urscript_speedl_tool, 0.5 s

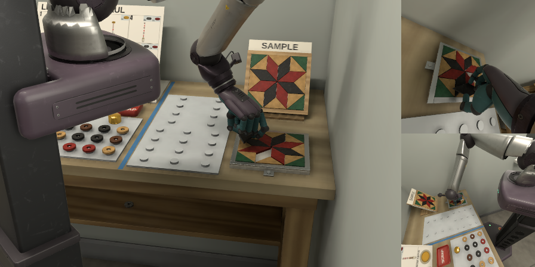R 114 580 1091, 0 100 1, 82 0 -57, 16, tips 17 24 107, 18 68 108, 6 43 67, -10 41 60, -21 41 54. Base. Camera 608, 0 46 89, 100 0 0

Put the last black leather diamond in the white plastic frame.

speedl(in_tool([-0.025, 0.097, 0.012, -0.01, 0.00, 0.51]), a=5)
rq_move(251)
set_thumb([0.000, 0.000, 0.000])
set_index([0.000, 0.000, 0.000])
set_middle([0.000, 0.000, 0.000])
set_ring([0.000, 0.000, 0.000])
set_little([0.000, 0.000, 0.000])
set_base([0.000, 0.000, 0.000])
